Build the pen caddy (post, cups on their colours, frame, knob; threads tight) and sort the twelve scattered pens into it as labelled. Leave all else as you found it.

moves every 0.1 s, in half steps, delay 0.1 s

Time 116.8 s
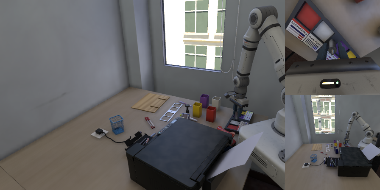C527 R630692533500600500463499593031e635544509

R500500500500388500500
R500500498500388500500
R500498500500388500500
R500500500500394500500
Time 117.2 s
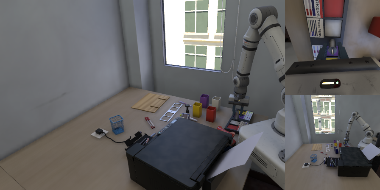C527 R630692533500600500408500539031e635544509

R500500500500432500500
R500500500500472500500
hold
R500500500500500500488
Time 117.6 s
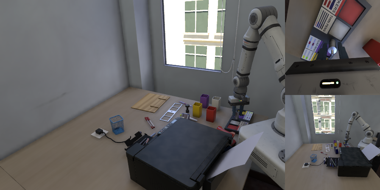C527 R630692534500600500400500500031e635544509

hold
hold
hold
R500498500500508500500
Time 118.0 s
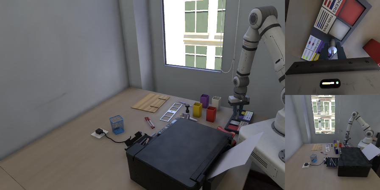C527 R630692534500600500400500500023e635544509

R500498500500546500500
R500498500500590500500
R500500500500614500500
R500500500500620500500
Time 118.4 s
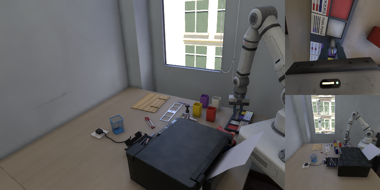C527 R630692534500600500408500540023e635544509

R500500500500620500500
R500500500500620500500
R500500500500620502500
R500500500500620502500
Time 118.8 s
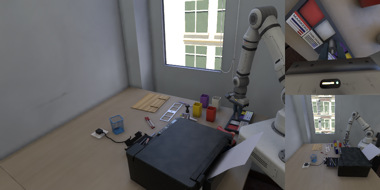C527 R630692534500600500468500595023e634544509

R500500500500620500500
R500500500500620500500
R500500500500620500500
R500500500500620500500
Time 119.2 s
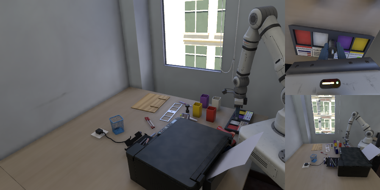C527 R630692534500600500549500587023e635544509

R500500500500620502500
R500500500500620502500
R500500500500620500500
R500500500500620500500
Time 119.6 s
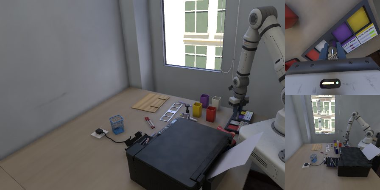C527 R630692534500600500597500523023e635544509

R500500500500622502500
R500500500500620502500
R500500500500620502500
R500500500500620500500
